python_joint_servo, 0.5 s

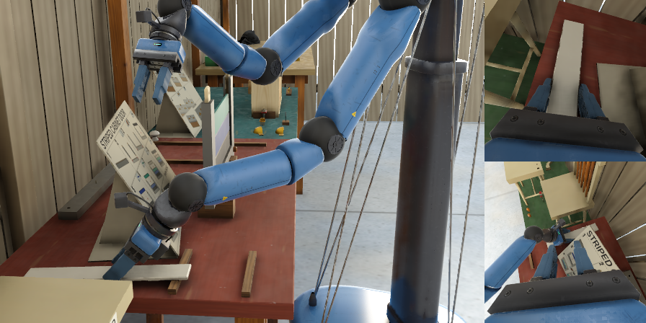R joints -34 54 72 17 -89 153, 639 249 345, 31 58 -76, 91 -41 6, 34. L joints 21 30 56 28 -52 137, 722 370 21, 66 -15 -74, -21 -98 0, 52. Torso joints 594. Base. Camera 630 1390 555, -15 -94 -30, -99 16 -1
right.servo_j([-0.602, 0.947, 1.257, 0.304, -1.548, 2.674])
right.gripper.move(0.034)
left.servo_j([0.361, 0.526, 0.984, 0.487, -0.913, 2.386])
left.gripper.move(0.052)
torso.move(0.594)
base.move(0.000, 0.000, 0.000)

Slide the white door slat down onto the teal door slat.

right.servo_j([-0.602, 0.947, 1.258, 0.304, -1.548, 2.674])
left.servo_j([0.366, 0.496, 1.162, 0.445, -1.049, 2.461])
left.gripper.move(0.043)
